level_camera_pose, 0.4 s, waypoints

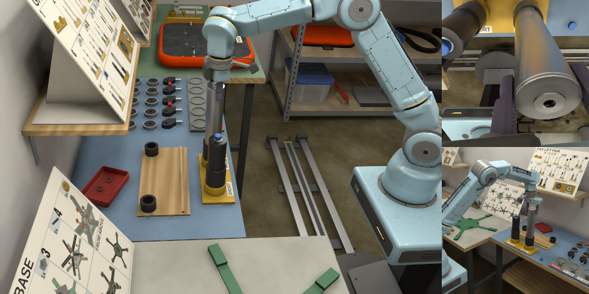R 26 575 1017, 0 100 0, -30 1 96, 49. Camera 848, 3 59 80, 100 -6 0
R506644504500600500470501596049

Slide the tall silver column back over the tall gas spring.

R508646505500600500449500586039
